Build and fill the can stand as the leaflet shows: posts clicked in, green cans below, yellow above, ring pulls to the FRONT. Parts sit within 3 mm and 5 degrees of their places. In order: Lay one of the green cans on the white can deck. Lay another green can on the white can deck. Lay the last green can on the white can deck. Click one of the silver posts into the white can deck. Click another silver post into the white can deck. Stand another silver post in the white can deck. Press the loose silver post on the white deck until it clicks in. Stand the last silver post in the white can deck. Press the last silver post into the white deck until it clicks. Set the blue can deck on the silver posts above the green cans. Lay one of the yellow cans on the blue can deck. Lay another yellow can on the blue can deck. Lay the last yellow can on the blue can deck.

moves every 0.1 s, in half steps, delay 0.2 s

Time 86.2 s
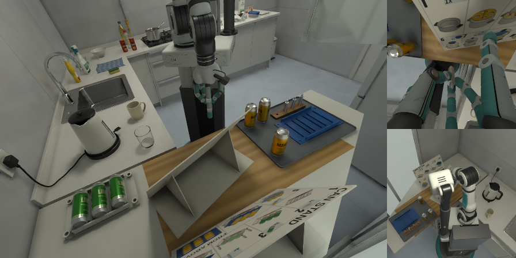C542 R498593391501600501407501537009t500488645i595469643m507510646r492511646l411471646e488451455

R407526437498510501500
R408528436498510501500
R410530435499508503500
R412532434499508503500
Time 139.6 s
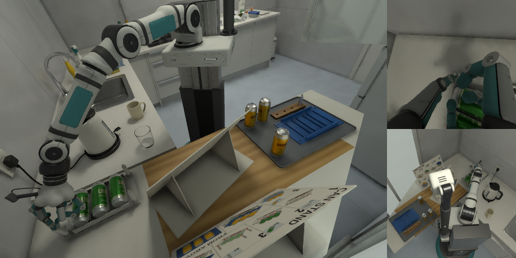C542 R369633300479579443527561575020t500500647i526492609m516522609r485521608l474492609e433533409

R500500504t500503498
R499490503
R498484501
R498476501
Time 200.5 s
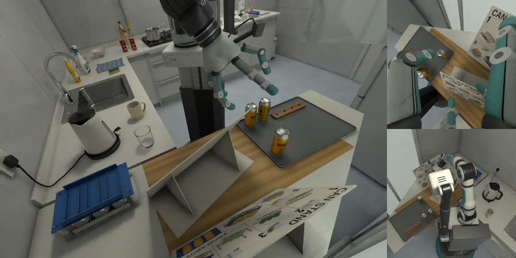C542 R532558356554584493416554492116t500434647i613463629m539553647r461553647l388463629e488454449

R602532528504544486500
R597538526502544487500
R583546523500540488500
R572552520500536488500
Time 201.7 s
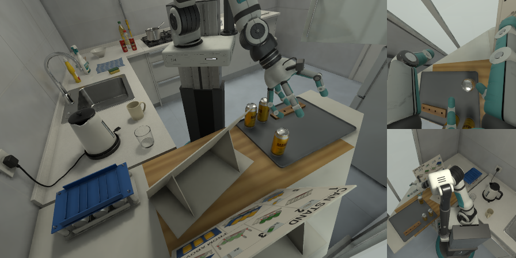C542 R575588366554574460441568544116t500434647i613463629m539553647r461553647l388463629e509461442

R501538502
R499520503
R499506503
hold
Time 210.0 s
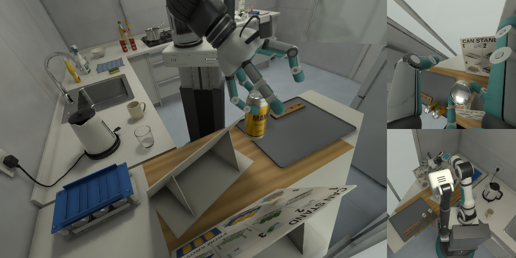C542 R532548330564571472435570529091t500448647i613463629m532544647r468544647l388464630e486458438

R404472452500494500500r517495497
R401476454
R399480460499500498500r517494497
R399482462m483494497
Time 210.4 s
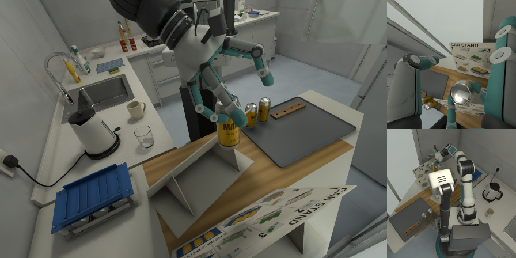C542 R512542319566571475434570526090t500448647i613463629m532543646r468544646l388464630e478464430

R398486465497502499500
R396490469497504499500
R394494474499508498500m483493497
R393496477499510498500
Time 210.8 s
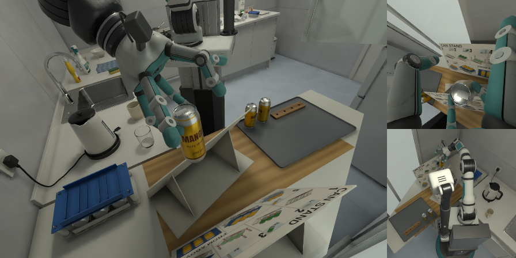C542 R491540310566570474435571525090t500448647i613463629m531543646r468543647l388464630e470471423

R392498482498512501500r518493497
R391502485498512501500
R392506490499514498500
R391510492499518498500m482493497
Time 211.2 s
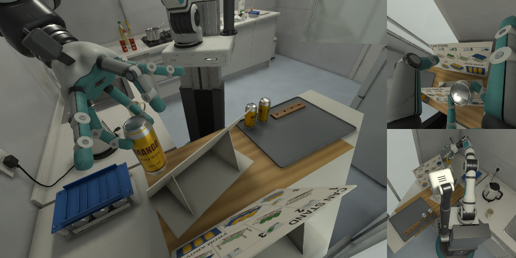C542 R465540304564569468437572530089t500448647i613463629m532543646r469543647l388464630e460478419

R391510497500520500500
R392512501498520501500
R393516503497520499500
R394520505499522498500
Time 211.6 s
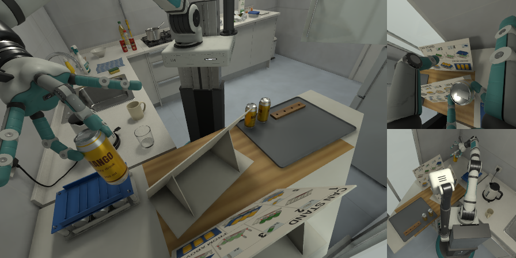C542 R445542302561569461442573537089t500448647i613463629m532542647r469542647l388464630e451485417

R394524509500524500500
R395526511498524501500m481494497
R399530513498526501500
R401534517500526500500
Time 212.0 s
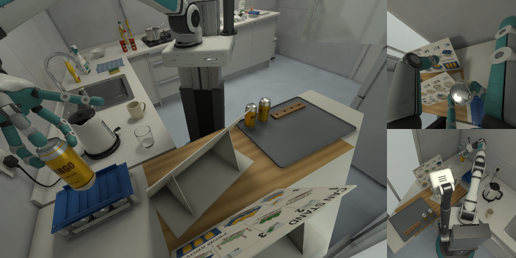C542 R421548302554568451450573546089t500448647i613463629m532542647r469542647l388464630e442490418

R404540518500526500500
R405544519498526501500
R409550519498526501500
R416558519499526498500r519495497
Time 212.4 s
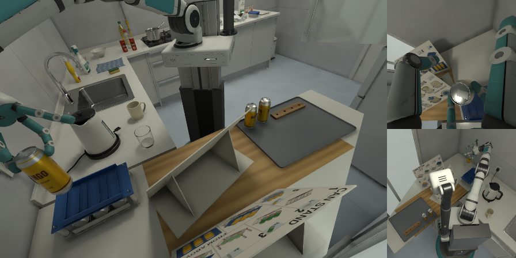C542 R400556305544568441459574554089t500448647i613463629m531542647r469542647l388464630e434496421

R430566516500520500500
R444568515500514500500
R466560509
R483546507
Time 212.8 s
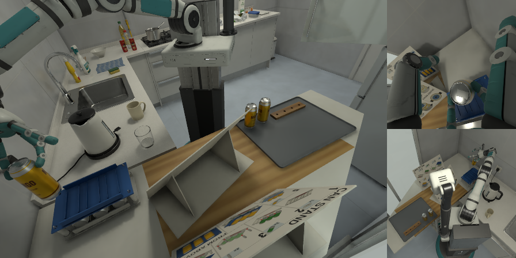C542 R381571308534567434470574560089t500448647i613463629m531542647r468543647l388464630e427504421

R496528505m481495497
R499512503
Rr519495496
R504498502
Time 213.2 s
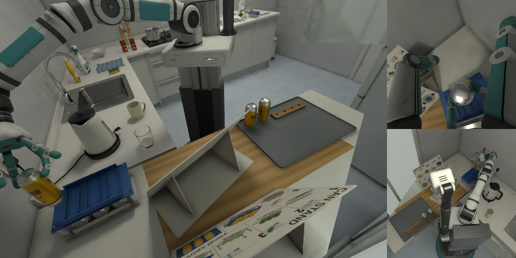C542 R378579308534567433470575560089t500448647i613463629m531542647r469543647l388464630e425509421

Rm480495496r520495496
hold
hold
R503510505501500502500
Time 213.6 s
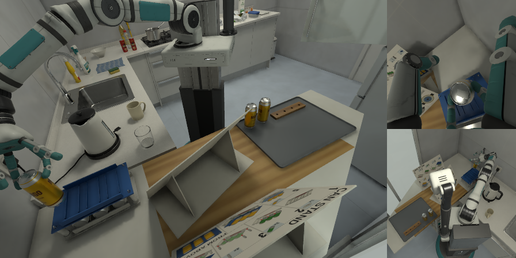C542 R378579308534567433470575560089t500448647i613463629m531543647r469542647l388464630e425509421

R504526507t500498500m481496496r519496496
R505542504
R504548502r519497496
R503550501
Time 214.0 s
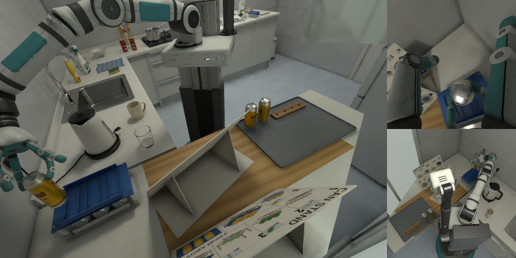C542 R379586309533567434470574560090t500446647i613463629m531543647r469542646l388464630e425511420

R502546503m481497497
R501534509r519497497
R496518516
R488506528501500502500
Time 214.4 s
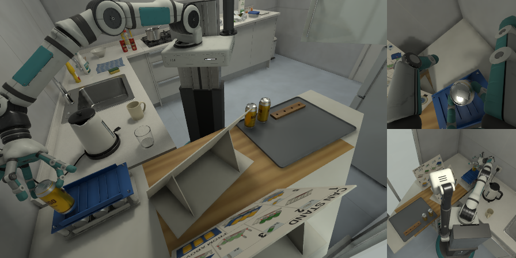C542 R378595309533567434470574560091t500446647i613463629m531543647r469543646l388464630e424516419

R484504540504500502500
R479514547508500505500
R478522550511500507500t500499500m482498497r518498497
R483530545515500510500m483499497r517499498
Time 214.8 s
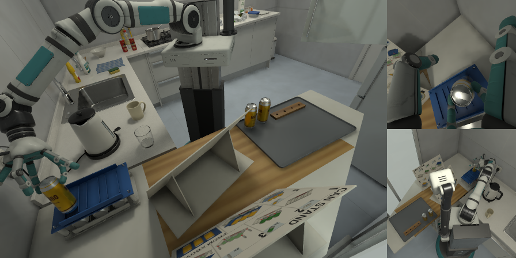C542 R375597316532569435468572562091t500446647i613463629m531543647r469543646l388464630e422514422

R487536538514500512500
R500542519514500515500t500499500r517500498
R509546499511502519500m483499497r516501498
R513546487509502520500m483499498
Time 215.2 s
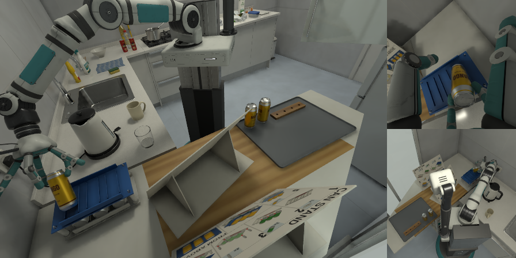C542 R371607324524579443462561569092t500445647i613463629m532544646r469543646l388464630e422512423

R515544486508502518500
R512540493506500515500m484499498
R508534498503500510500r516500499
R504526502
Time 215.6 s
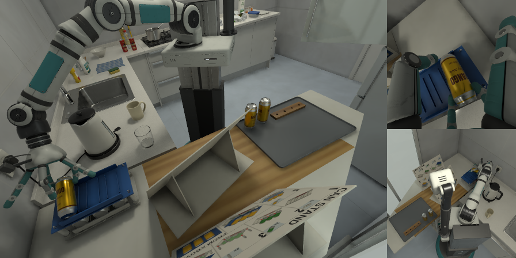C542 R373615321515584447456553572094t500445647i613463629m531545646r469545646l388464630e425513419

R502520503m485498498r515499499
R499512505r515498498
R500506507
Rr515498498
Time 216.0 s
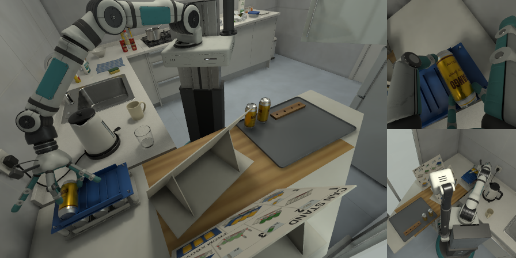C542 R373620321513584448455552572095t500445647i613463629m531546646r468546647l388464630e425516419

Rm486497498
Rr514498498
Rm486498499
Rm486498499
Rr513499499
Rt500499500m487499499r512500499
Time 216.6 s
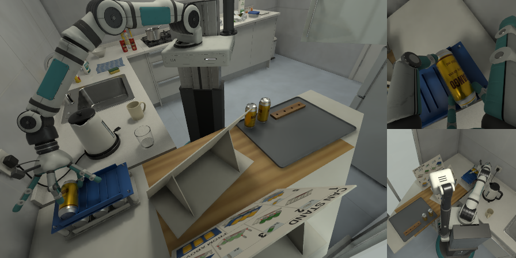C542 R373621322513584448455552573093t500445647i613463629m532545646r469544646l388464630e425515419

Rt500497500m488501499r510502499
Rm489502499
Rr509503499
Rm490502500
Rm490503500r508503500
Rr508503500
R501500502t500497500m492505500r505506500
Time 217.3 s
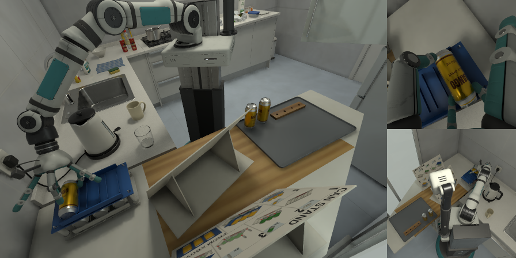C542 R373621322513584448455552573097t500442647i613463629m532546647r469546646l388464630e425515419

R503500501m493506500r504507500
Rt500497500m494506500r504507500
Rm495506499r503506499
Rm496505499r502504499
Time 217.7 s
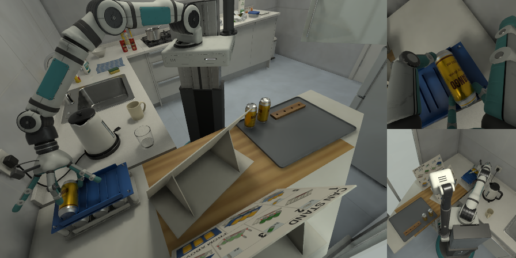C542 R373620322513584448455552573102t500440647i613463629m532548647r468549647l388464630e425515419

hold
R501500502m497503500
R503498501r502502500
R503496501m498502500r501501500
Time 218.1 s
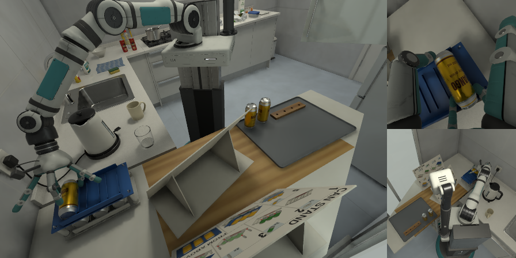C542 R373621322513584448455552573106t500439647i613463629m532551646r467552646l388464630e425516419

hold
R501496502m499501500
R503494501r500499500
R503492501m499500500
Rm500499500r499498501
R501494502r499497501
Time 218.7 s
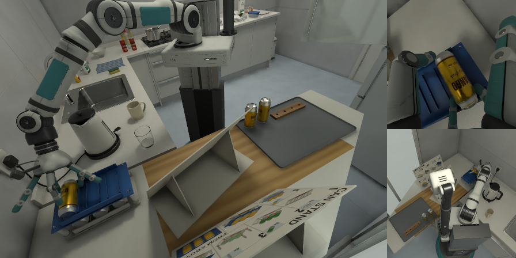C542 R374620321513584448455552573108t500439647i613463629m533553647r467553646l388464630e425515419

Rm501498500r498497501
Rm501497500r498498500
Rm502498500
hold
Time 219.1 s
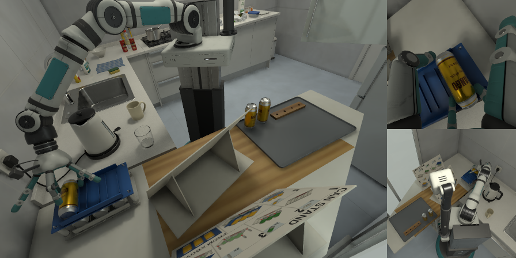C542 R374620321513584448455552573107t500439647i613463629m534552647r465550647l388464630e425515419

hold
hold
hold
R504498502
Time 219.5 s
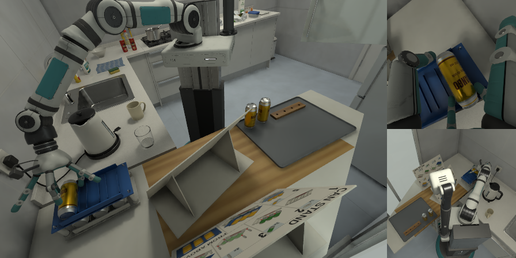C542 R374620321513584448455552573107t500439647i613463629m536550647r464550647l388464630e425515419

R505498501
hold
hold
hold
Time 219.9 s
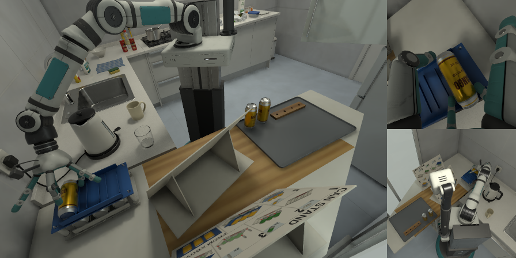C542 R374620321513584448455552573107t500439647i613463629m536550647r464550647l388464630e425515419

R501474502
R504448502t500498500m501501500r499502500
R516432500t500495500m503503500r497504500
R536432497500498500500t500496500
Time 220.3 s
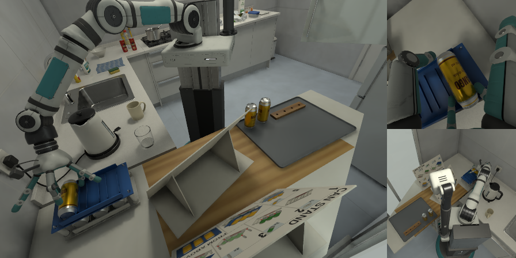C542 R374616321513584448455552573107t500439647i613463629m536550647r464550647l388464630e426511419

R563436493500492500500
R586442489502484499500
R598446489501478497500
R601450489501478497500
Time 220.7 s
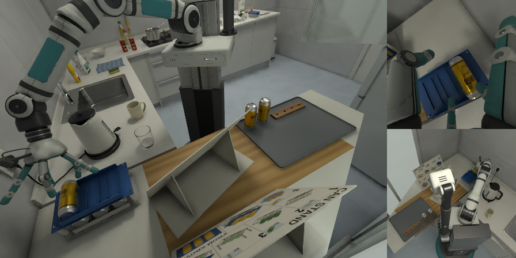C542 R384603320515584448452552571115t500435647i613463629m538553647r461553647l388464630e433498420

R602454491501478495500
R603458493501476495500
R602460496502476496500
R603460497502478496500
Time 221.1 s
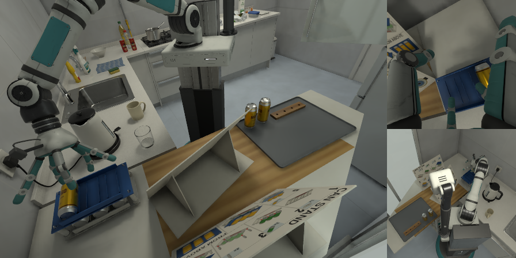C542 R405593318525584452443553563115t500435647i613463629m539553647r461554647l388464630e442488420

R602460500501478495500
R604460503500476496500
R604462506501476497500
R604464511502476496500
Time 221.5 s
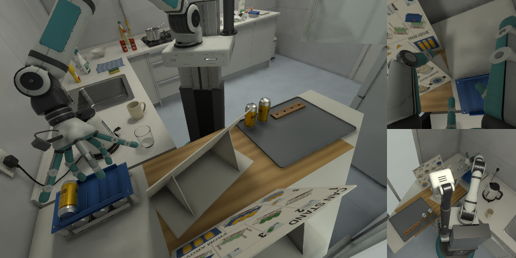C542 R428585317535584458434554553115t500435647i613463629m539553647r461554647l388464630e451481421

R603466513501476495500
R602464516501476495500
R601466522502476496500
R601468526502474496500
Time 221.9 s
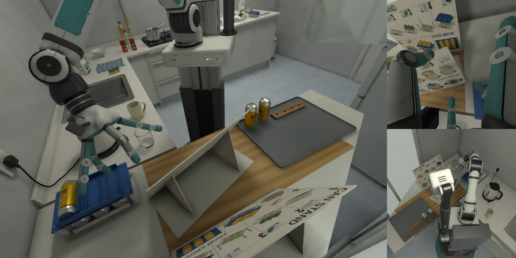C542 R450578319544583466427555541115t500435647i613463629m539553647r461554647l388464630e459474423

R602468531501474495500
R599470534501474495500
R596472541501474495500
R596472545501474495500
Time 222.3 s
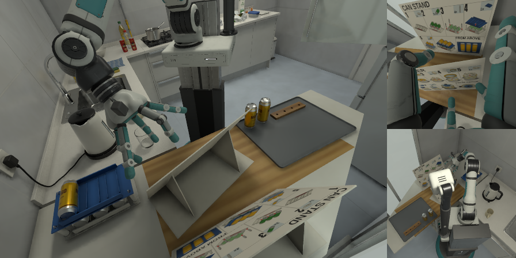C542 R472571325551582476422556528115t500435647i613463629m539553647r461554647l388464630e468469426

R593474552501474495500
R591476555502474496500
R588480562502474496500
R585482566502474496500
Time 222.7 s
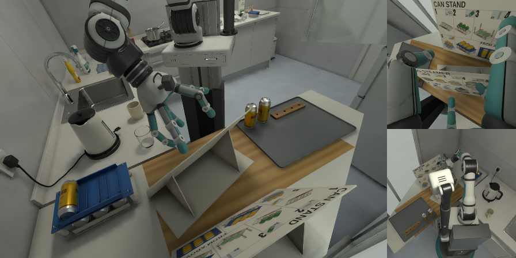C542 R493566335557581487420558513115t500435647i613463629m539553647r461554647l388464630e475463431

R581484571501474495500
R579484574501474495500
R576488578501474495500
R574492582502474496500
